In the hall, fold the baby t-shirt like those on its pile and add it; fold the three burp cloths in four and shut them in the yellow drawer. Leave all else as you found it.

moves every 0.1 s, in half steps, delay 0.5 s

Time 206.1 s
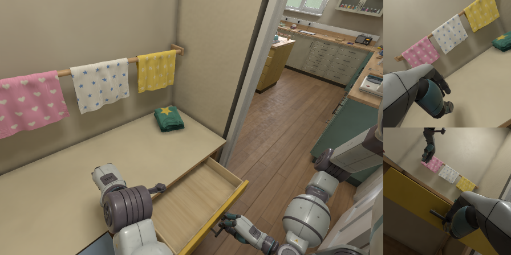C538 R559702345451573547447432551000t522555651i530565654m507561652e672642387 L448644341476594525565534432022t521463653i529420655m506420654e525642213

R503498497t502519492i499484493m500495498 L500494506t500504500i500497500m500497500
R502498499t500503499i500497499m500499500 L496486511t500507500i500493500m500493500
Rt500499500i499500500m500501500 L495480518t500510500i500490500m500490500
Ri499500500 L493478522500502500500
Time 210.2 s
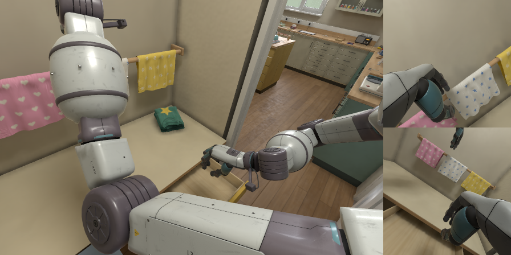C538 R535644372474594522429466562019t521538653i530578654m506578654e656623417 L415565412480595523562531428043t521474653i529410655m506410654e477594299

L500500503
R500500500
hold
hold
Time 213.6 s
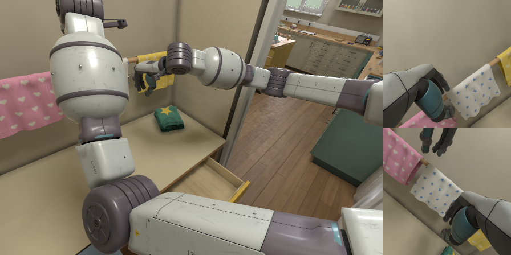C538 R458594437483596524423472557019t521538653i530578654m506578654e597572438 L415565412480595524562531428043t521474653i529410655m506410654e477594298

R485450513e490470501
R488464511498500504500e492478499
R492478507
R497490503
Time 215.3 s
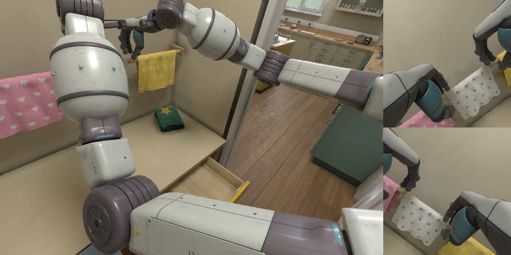C538 R447565446475595518424469558019t521538653i530578654m506578654e585568433 L415565412480595524562531428043t521474653i529410655m506410654e477594299

Re461554444
R499500498e461548441
Re459544438
Re458540433
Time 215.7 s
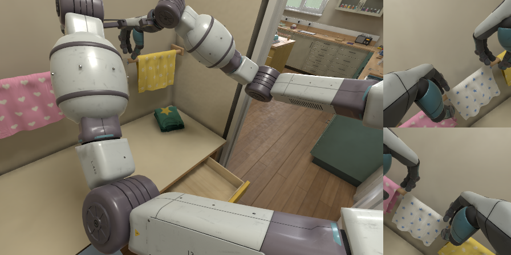C538 R447565446475595518424469558019t521538653i530578654m506578654e578581424 L415565412480595524562531428043t521474653i529410655m506410654e477593299

Re459534435
hold
R499500498e490506485
Re496500495
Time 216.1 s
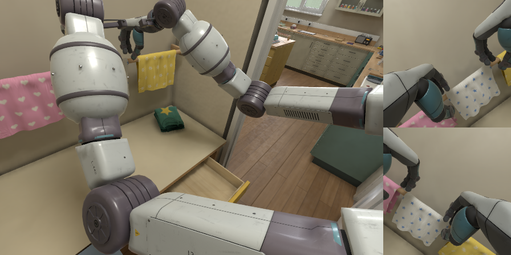C538 R447565446475595518424469558019t521538653i530578654m506578654e570591412 L415565412480595524562531428043t521474653i529410655m506410654e477594299

hold
hold
R495500504t500497500i499503500m500503500e502494509 L495500504
R489502509t500494500i499507500m500507500e505486517 L489502509
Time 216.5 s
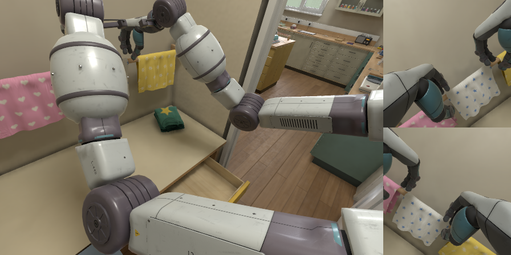C538 R447566446475595518424469558019t521538653i530578654m506578654e565596403 L415565412480595524562531428043t521474653i529410655m506410654e477594299

R485500516t500491500i500510500m500510500e506478522 L485500516
R483500520t500490500i500510500m500510500e504474523 L483500520500498500500
R480502523m500506500e505470527 L479502524
R477504525e506464532 L476506527
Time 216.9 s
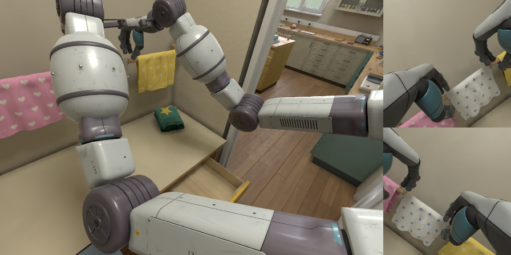C538 R447565446475595519424469558019t521538653i530578654m506578654e565596404 L415565412480595524562531428043t521474653i529410655m506410654e477593299

R476502527500500500500e508460533 L476502527500500500500
R477502525e505460527 L477504525
R480508523497502500500e500472516 L479508521499498498500
R480506520 L480506520
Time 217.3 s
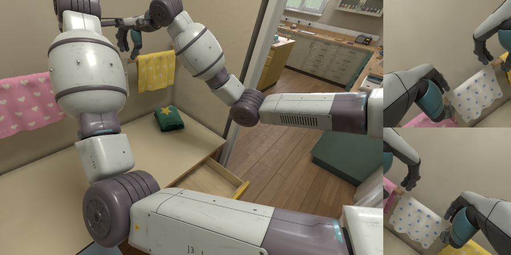C538 R443566449476595519424469558041t521528653i530589654m506589654e566590409 L412565415480595523563531428043t521474653i529410655m506410654e477590302

R483508517 L483506517
R485508513 L486510515
R488514511 L489514512
R491520508 L492520509
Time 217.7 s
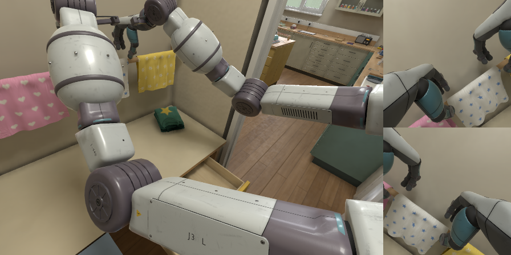C538 R438567455477595519424470558044t521526653i530591654m506590654e567582414 L406567421481595523563530428043t521474653i529410655m506410654e477586306

R492530507 L492528507
R493536504 L492534507e495506488
R494536505 L494534508e487500479
R494530505 L494530505e491500484
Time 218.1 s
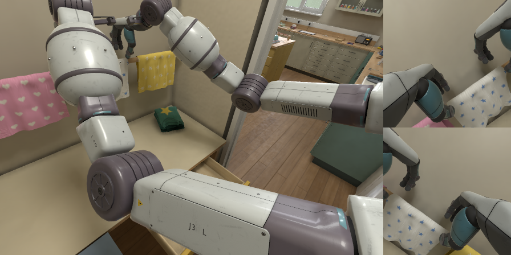C538 R435568458477596518425471559044t521526653i530591654m506590654e565580413 L403568425481596522564529429043t521474653i529410655m506410654e477584308

R493524504 L495524504e500504494
R494520502 L495520504e503506500
R497516503 L498516504e503506500
R500514503 L500514503
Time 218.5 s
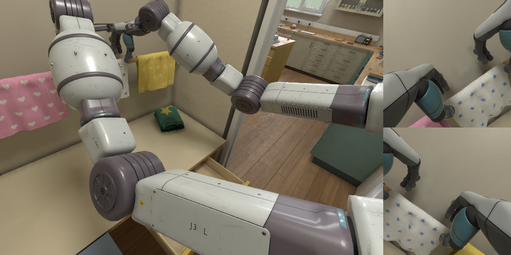C538 R433575460477596518425471559044t521526653i530591654m506590654e565583412 L402575426481596522564529429043t521474653i529410655m506410654e476585306

L498506501
hold
R500500500
hold
